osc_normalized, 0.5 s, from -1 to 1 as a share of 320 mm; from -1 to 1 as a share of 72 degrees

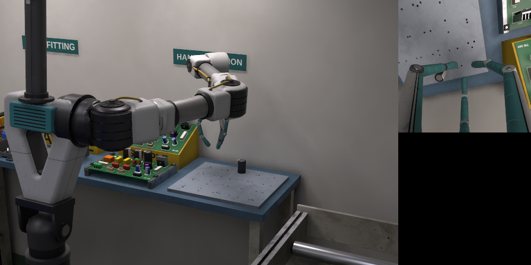R 721 -168 916, 0 1 -100, 69 73 1, 36, tips 0 -24 199, 21 12 199, -21 12 199. Base. Camera -1134 -1052 1604, 85 43 -30, 46 -89 0

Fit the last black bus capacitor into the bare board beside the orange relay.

[0.064, -0.181, -0.118, 0.000, 0.000, -0.147, 0.59, 0.000, 0.000, 0.000, 0.000, 0.000, 0.000, 0.000, 0.000, 0.000, 0.000, 0.000, 0.000]
